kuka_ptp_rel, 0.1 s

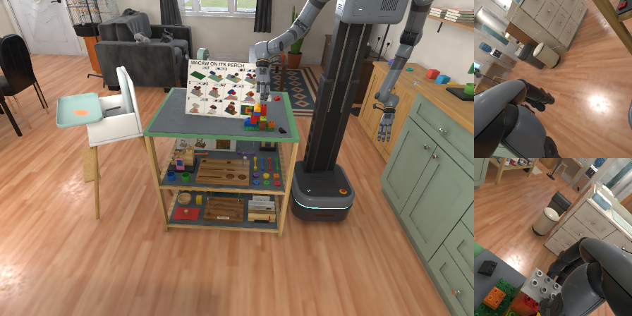R joints -40 13 27 118 48 -55 -32, 259 -497 984, -1 -1 -100, 100 -4 -1, 25, tips 17 25 123, 25 67 124, 6 67 124, -14 43 56. L joints -28 23 -46 55 42 30 -40, 112 260 685, 20 14 -97, -85 52 -9, 96, tips 17 13 122, 29 -106 123, 6 -107 125, -18 -107 121. Torso joints 920. Base. Camera 1532 -633 1520, -81 1 -59, -1 100 2

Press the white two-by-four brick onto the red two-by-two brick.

R: GRIP(11.0)
